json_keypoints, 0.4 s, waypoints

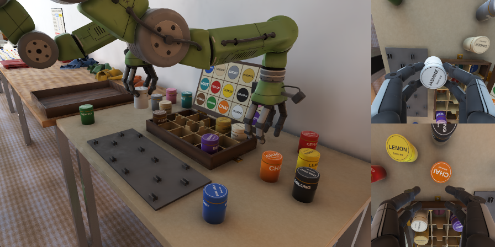R 566 -299 891, 1 0 -100, -100 2 -1, 49, tips 19 -33 147, 18 32 147, -18 32 147, -18 -33 146. L 442 133 936, 0 1 -100, 100 -2 0, 34, tips 19 26 146, 18 -24 146, -18 -24 146, -18 25 146. Base. Camera -14 -642 1189, 60 70 -39, 76 -65 1
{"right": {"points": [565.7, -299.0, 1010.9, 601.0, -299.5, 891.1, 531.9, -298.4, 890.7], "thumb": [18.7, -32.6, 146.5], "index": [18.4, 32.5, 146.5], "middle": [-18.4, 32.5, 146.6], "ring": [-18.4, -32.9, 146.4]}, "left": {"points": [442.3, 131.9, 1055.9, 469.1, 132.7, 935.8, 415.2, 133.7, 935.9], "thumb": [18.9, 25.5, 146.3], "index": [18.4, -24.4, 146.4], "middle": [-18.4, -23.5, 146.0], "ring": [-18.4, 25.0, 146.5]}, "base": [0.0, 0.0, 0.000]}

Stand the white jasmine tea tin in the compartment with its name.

{"right": {"points": [546.0, -346.9, 1006.8, 580.6, -348.0, 886.8, 511.4, -346.9, 886.8], "thumb": [18.7, -32.9, 146.6], "index": [18.4, 33.3, 146.6], "middle": [-18.4, 33.3, 146.7], "ring": [-18.4, -33.2, 146.4]}, "left": {"points": [460.8, 30.0, 1055.9, 480.5, 29.8, 935.9, 441.3, 30.6, 935.9], "thumb": [18.6, 14.8, 143.3], "index": [18.4, -7.9, 141.5], "middle": [-18.4, -7.9, 141.1], "ring": [-18.4, 8.1, 141.5]}, "base": [-0.2, 0.1, 0.000]}
